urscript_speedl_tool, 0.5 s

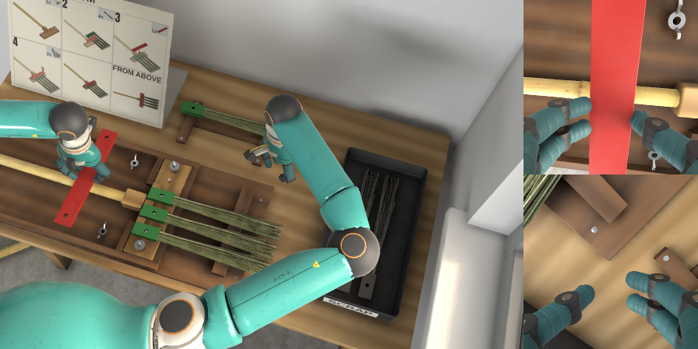R 80 1185 642, 1 100 1, -48 0 87, 28, tips 0 -23 145, 12 22 146, -12 22 147. L -351 1185 619, -9 100 3, 95 9 -29, 33, tips 0 25 145, 12 -24 146, -12 -25 146. Base. Camera 1269, 3 88 47, 100 -4 0

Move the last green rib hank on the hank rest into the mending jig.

speedl(in_tool([0.072, 0.268, 0.005, 0.01, 0.02, 0.85]), a=5) # right
rq_move(199) # right
set_thumb([0.000, 0.000, 0.000]) # right
set_index([0.000, 0.000, 0.000]) # right
set_middle([0.000, 0.000, 0.000]) # right
speedl(in_tool([0.000, 0.000, 0.000, 0.00, 0.00, 0.00]), a=5) # left
rq_move(219) # left
set_thumb([0.000, 0.000, 0.000]) # left
set_index([0.000, 0.000, 0.000]) # left
set_middle([0.000, 0.000, 0.000]) # left
set_base([0.000, 0.000, 0.000])
